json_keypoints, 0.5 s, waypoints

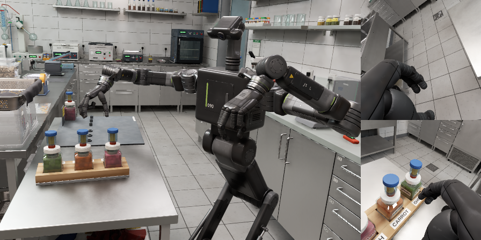R 477 -337 226, 12 40 -91, 99 -13 8, 82, tips 15 -2 124, 24 95 126, 6 95 125, -10 40 66, -21 39 60. L 403 340 304, 0 0 -100, -97 24 0, 37, tips 15 -21 125, 24 -73 125, 7 -73 125, -10 -40 66, -21 -39 59. Base. Camera 1136 883 585, -67 -70 -26, -73 68 5
{"right": {"points": [462.3, -385.1, 335.5, 426.4, -330.8, 222.5, 527.4, -343.7, 230.3], "thumb": [14.9, -1.8, 124.4], "index": [24.0, 95.3, 125.6], "middle": [6.2, 95.3, 125.2], "ring": [-9.5, 40.3, 65.8], "little": [-20.9, 39.4, 59.7]}, "left": {"points": [402.8, 339.1, 423.6, 375.6, 346.7, 303.6, 431.1, 332.8, 303.7], "thumb": [15.5, -20.8, 124.7], "index": [23.6, -72.6, 125.3], "middle": [6.7, -73.5, 125.3], "ring": [-9.7, -40.1, 65.8], "little": [-21.4, -39.3, 59.4]}, "base": [0.0, 0.0, 0.000]}

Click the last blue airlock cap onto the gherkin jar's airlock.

{"right": {"points": [422.8, -356.5, 397.9, 375.1, -346.0, 277.0, 476.1, -332.3, 281.4], "thumb": [14.7, -1.9, 124.4], "index": [23.9, 94.8, 125.5], "middle": [6.2, 95.4, 125.2], "ring": [-9.5, 40.1, 65.3], "little": [-20.7, 39.3, 59.7]}, "left": {"points": [402.8, 338.9, 423.7, 375.6, 346.4, 303.6, 431.2, 332.5, 303.8], "thumb": [15.5, -20.9, 124.7], "middle": [6.7, -73.3, 124.7], "ring": [-9.8, -40.0, 65.8], "little": [-20.6, -38.9, 59.3]}, "base": [-0.1, -0.2, 0.000]}
